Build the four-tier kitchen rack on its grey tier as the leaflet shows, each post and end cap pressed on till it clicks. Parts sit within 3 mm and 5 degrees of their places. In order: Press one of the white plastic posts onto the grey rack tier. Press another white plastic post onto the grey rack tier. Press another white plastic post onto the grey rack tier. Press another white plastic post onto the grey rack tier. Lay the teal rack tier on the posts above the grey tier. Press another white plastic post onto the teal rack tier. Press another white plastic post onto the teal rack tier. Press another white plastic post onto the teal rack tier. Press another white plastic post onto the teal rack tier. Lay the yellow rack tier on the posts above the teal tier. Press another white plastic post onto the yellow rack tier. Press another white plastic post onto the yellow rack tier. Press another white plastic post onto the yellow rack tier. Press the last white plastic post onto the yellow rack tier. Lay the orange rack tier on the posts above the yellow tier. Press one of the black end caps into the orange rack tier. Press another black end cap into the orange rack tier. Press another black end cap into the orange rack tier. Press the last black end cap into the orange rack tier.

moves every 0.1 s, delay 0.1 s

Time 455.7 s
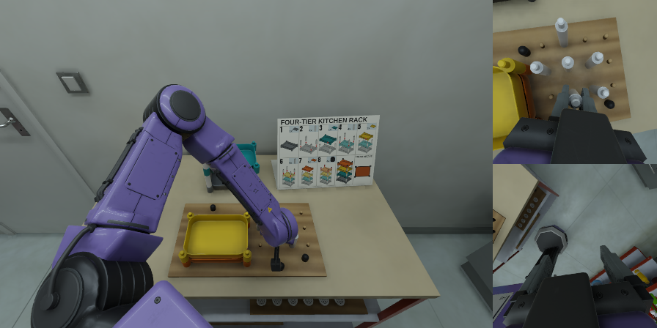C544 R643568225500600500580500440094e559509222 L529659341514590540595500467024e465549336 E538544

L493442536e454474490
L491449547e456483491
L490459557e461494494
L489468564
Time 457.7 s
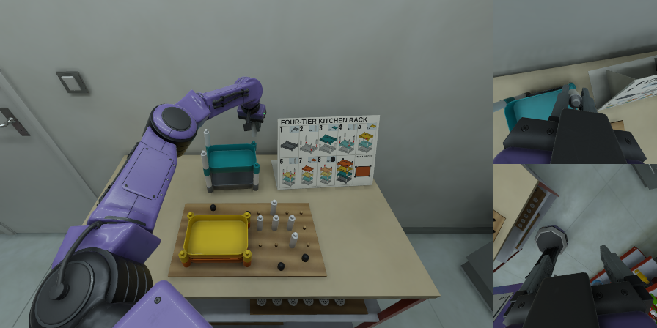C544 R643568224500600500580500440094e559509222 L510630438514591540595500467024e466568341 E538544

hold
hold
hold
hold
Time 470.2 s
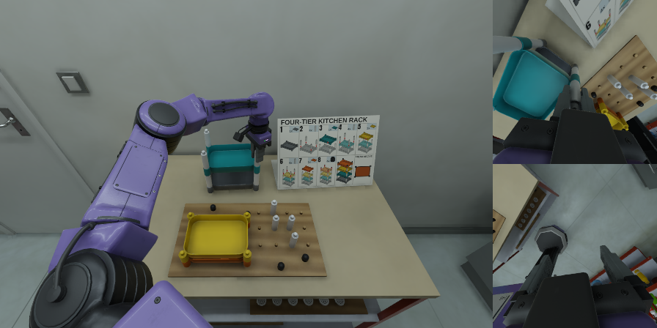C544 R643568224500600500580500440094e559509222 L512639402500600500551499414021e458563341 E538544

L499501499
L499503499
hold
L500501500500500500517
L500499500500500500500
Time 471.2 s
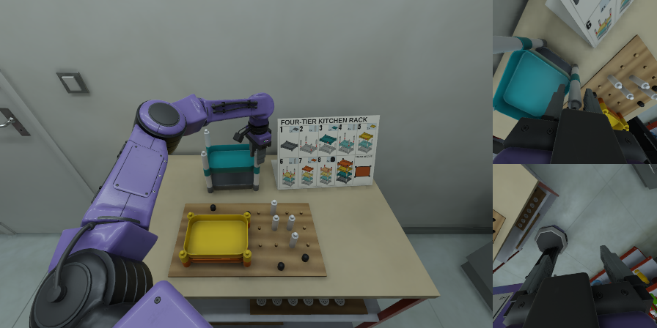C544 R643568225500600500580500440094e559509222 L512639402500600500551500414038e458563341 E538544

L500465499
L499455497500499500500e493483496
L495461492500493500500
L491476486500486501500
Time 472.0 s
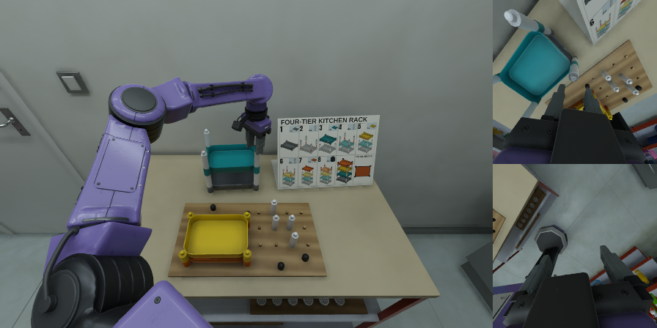C544 R643568225500600500580500440094e559509222 L508624396500600500570500428030e449553338 E538544

L491508485499476501500e487496497
L491509485499476501500e488497497
L491509486499475502500e490497497
L492509486499475502500
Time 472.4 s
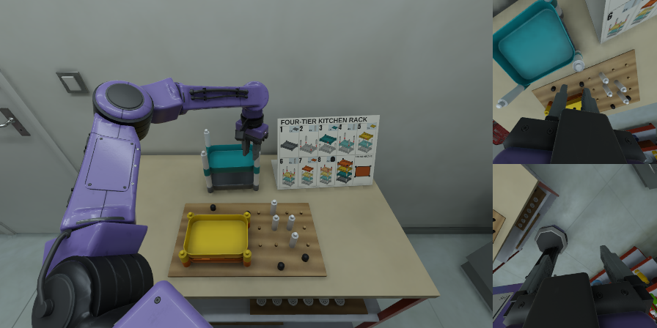C544 R643568225500600500580500440094e559509222 L505628391499600499587501451030e445552337 E538544

L492509487500475501500
L493509487500476501500
L492509487500476501500
L492509487499476501500
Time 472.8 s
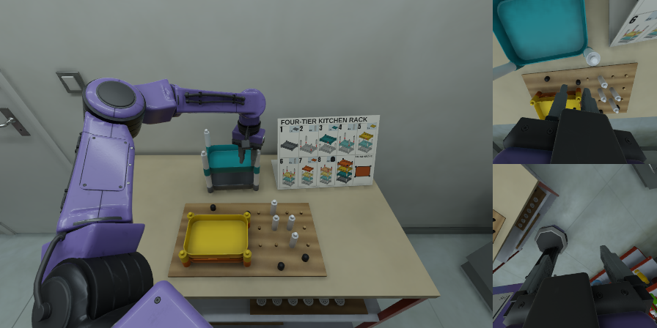C544 R643568225500600500580500440094e559509222 L503631386497600498598502478030e443550336 E538544

L493509487499476501500e493497497
L493509488499476501500e493499498
L493509488500476501500
L492510488500476501500
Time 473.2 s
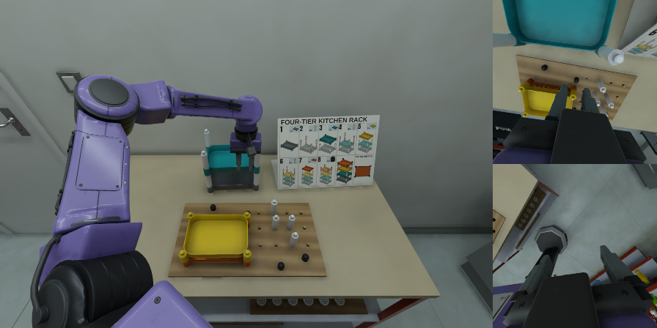C544 R643568225500600500580500440094e559509222 L500634382497600497600503507030e440549335 E538544

L493509488500476501500
L493509488499476501500
L494509488499475501500
L493509488499475501500e497496497
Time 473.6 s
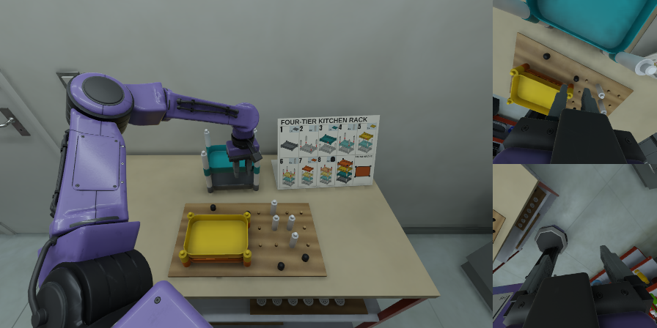C544 R643568225500600500580500440094e559509222 L498637378497600496594504534030e439547334 E538544

L493509488500476501500e496496497
L493509488500476501500e496496497
L493510488500476501500e497495497
L493510488499476501500e498495497
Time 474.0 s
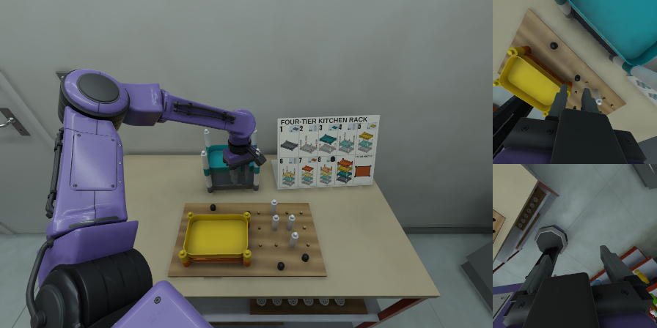C544 R643568225500600500580500440094e559509222 L496641374498600495578505563030e438545332 E538544

L493510487499476501500e498495497
L493510487499476501500e499495497
L493510487500475501500e499494497
L492510487500476501500e500494497
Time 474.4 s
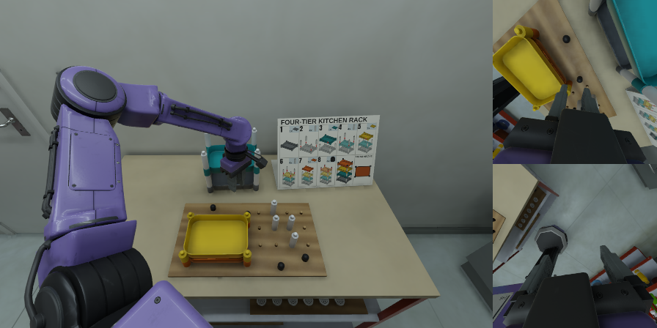C544 R643568225500600500580500440094e559509222 L493644370498600493560507580030e437544331 E538544

L492510486500476501500e500493496
L492510486499476501500e501494496
L492511486499475501500e501494497
L492512486499475501500e501494497
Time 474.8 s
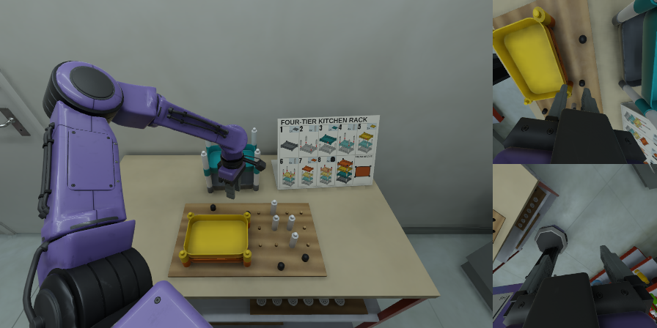C544 R643568225500600500580500440094e559509222 L491647365499600492534507594030e438541330 E538544

L491513485500476501500e505491496
L490513483500477502500e513486495
L490512483500482501500e518483494
L491511485500488501500e519485495
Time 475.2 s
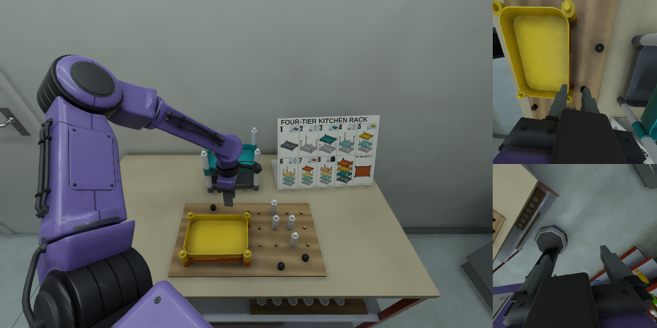C544 R643568224500600500580500440094e559509222 L488652360500600492506508599030e441537328 E538544

L494508490500494500500e513491497
L497504495
hold
hold
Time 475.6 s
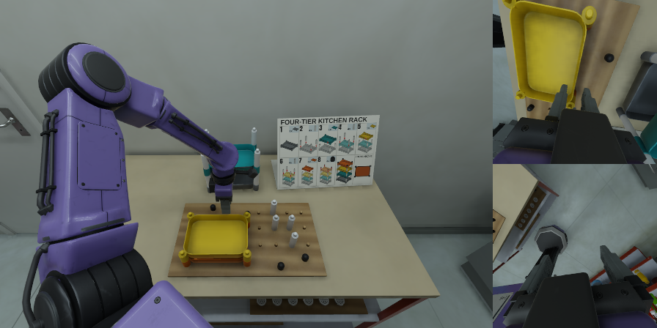C544 R643568225500600500580500440094e559509222 L486654357500600492498508600030e444535328 E538544

hold
L500508499500500500494e509502503
L501518499e517505507
L500530498
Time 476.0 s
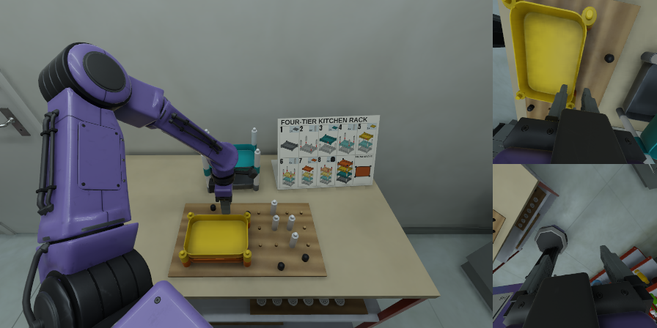C544 R643568225500600500580500440094e559509222 L486656357501600492499508600024e446535329 E538544

L500536498
L500534497
L500526498
L500514499
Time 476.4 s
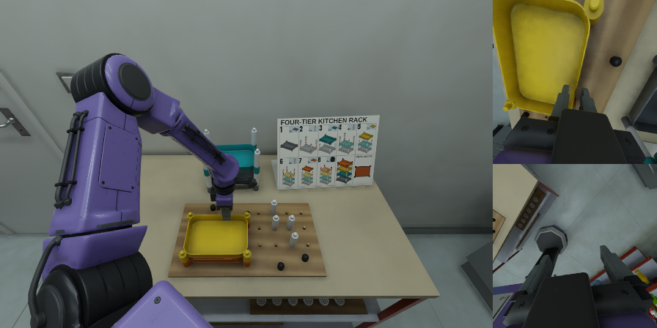C544 R643568224500600500580500440094e559509222 L486667356500600491498509600024e452541333 E538544

L500506499
hold
L500500500500500500476
hold
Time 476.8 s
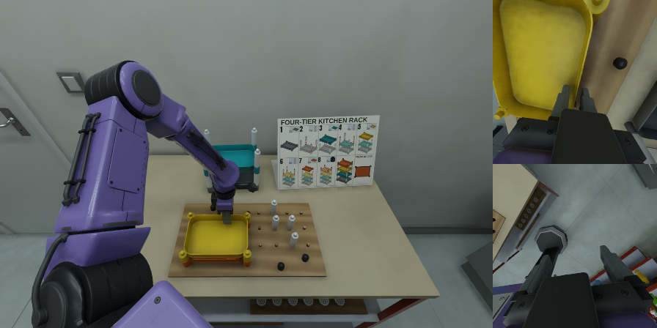C544 R643568225500600500580500440094e559509222 L486670356500600492499508600024e453542334 E538544

hold
hold
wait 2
L500494500
L500488500
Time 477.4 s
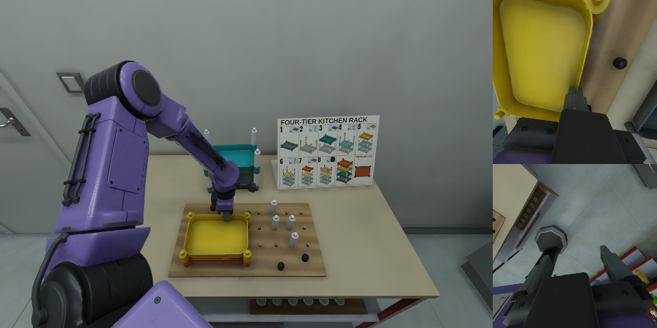C544 R643568225500600500580500440094e559509222 L486669356500600492499508600002e453542333 E538544

L500478500500503500500e489487491
L500471499500506500500e485484488
L500466499500513500500e481484487
L499466499499518501500e481485488
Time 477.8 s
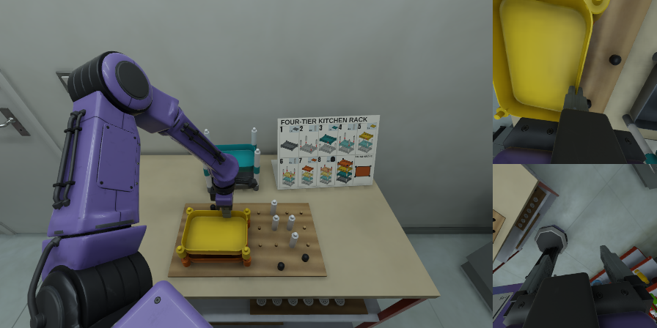C544 R643568224500600500580500440094e559509222 L486660356500600492505508600002e449537330 E538544

L499469500499522501500e482488489
L500471500499524500500e482491490
L500472500500525500500e483493490
L500473500500524500500e483493490
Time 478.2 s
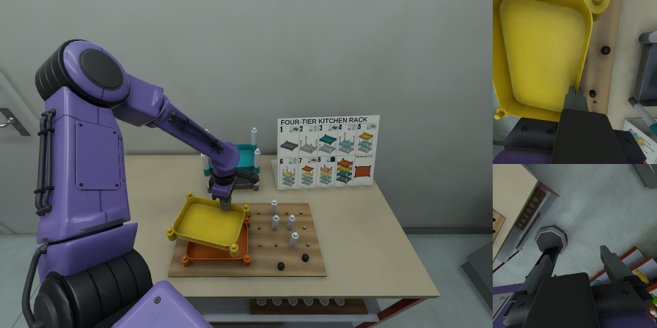C544 R643568224500600500580500440094e559509222 L486650356498600492532508595002e442533326 E538544

L499474500500524500500e484495491
L499475500499524500500e485496492
L500475501499524500500e485497492
L500476502500524501500e486498493
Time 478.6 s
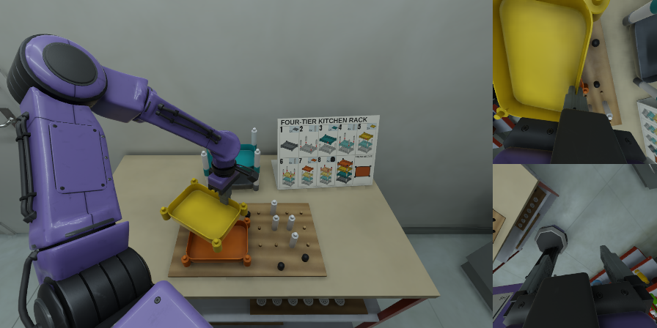C544 R643568225500600500580500440094e559509222 L486641356496600493560508580002e437531323 E538544

L500476503500524501500
L499477503500524501500
L499477504500524500500
L499478505500524500500e487502495
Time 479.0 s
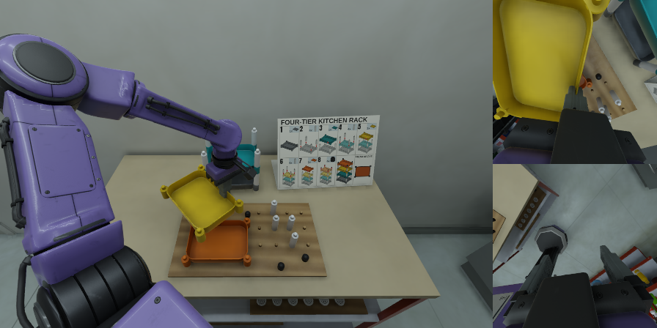C544 R643568225500600500580500440094e559509222 L485634357494600495578508562002e432531320 E538544

L499478506500524500500e487504496
L499479507500524500500e488505497
L499479508499524500500e490504498
L499480509500524501500e491504499
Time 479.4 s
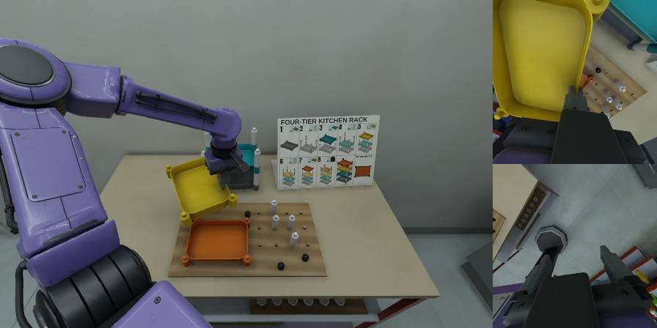C544 R643568224500600500580500440094e559509222 L485626359493600497592508538002e428532319 E538544

L499481510500524501500
L499482512500524501500
L498483513500524500500
L498484515500524500500
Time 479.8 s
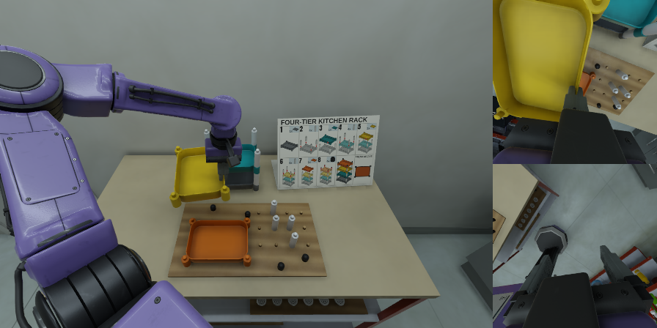C544 R643568225500600500580500440094e559509222 L485620363492600499599508510002e425534319 E538544

L498485516500524500500e494509503
L498487517500524500500e495511505
L498489518500524501500e496511506
L498490520500524500500
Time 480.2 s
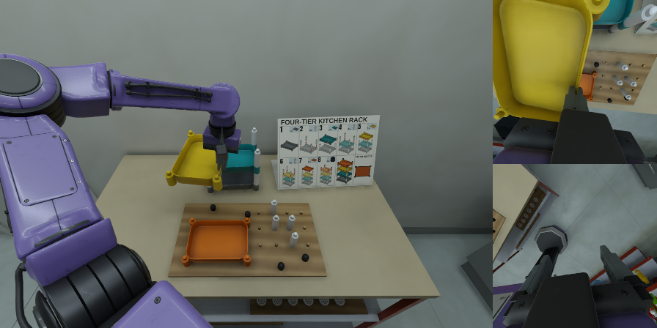C544 R643568225500600500580500440094e559509222 L484616369492600501598508481002e423537320 E538544

L498492521501524500500
L498494521501524500500
L498495522501524500500
L498497522500523500500
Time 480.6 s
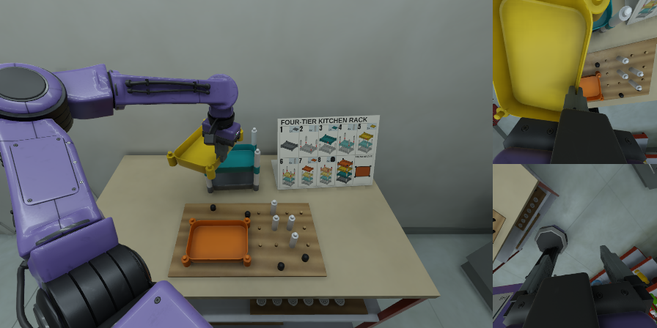C544 R643568224500600500580500440094e559509222 L483613376493600504588508454002e423541323 E538544

L498498523500523500500e502512509
L498500523501524500500e502513509
L498500524501524500500e502512508
L497501524501524500500e504511508
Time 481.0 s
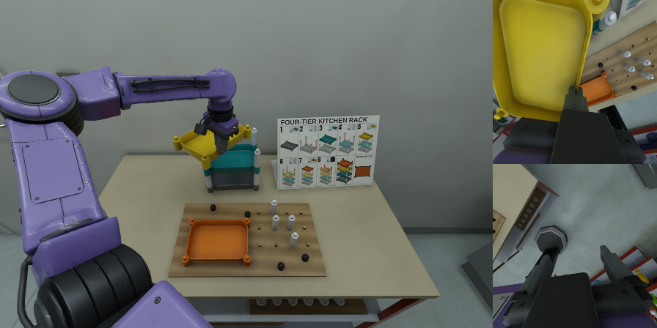C544 R643568224500600500580500440094e559509222 L482613384494600505572508431002e424545325 E538544

L497501524501524500500
L497502524501524500500
L498502525501524500500
L498502526501524500500
